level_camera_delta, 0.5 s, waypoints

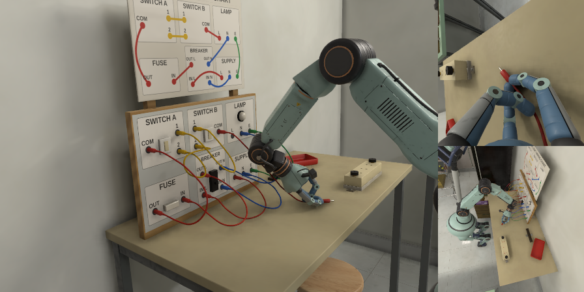R 289 412 1008, 70 71 7, -71 70 -7, 13, tips 0 28 102, 8 0 142, -8 0 142. Base. Camera 425, -1 21 98, 100 6 0

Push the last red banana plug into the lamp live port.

R478413499497441515497t500500500i487498493m513498493 B500500500
